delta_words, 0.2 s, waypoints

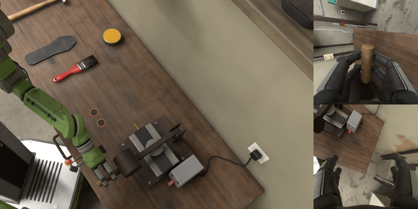R 79 945 0, 50 82 26, 81 -35 -47, 126, tips 18 -74 147, 18 74 147, -18 74 147, -18 -74 147. L -59 1140 206, 54 53 -66, -35 85 40, 0, tips 18 9 148, 18 -2 145, -18 -3 146, -18 7 146. Camera 1248, 9 90 42, 99 -10 0

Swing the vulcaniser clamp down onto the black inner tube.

R left 1 up 1 away 1 tipaway 0 L left 1 up 6 cw 1 open 1t500483492i500511494m500516492r500485492
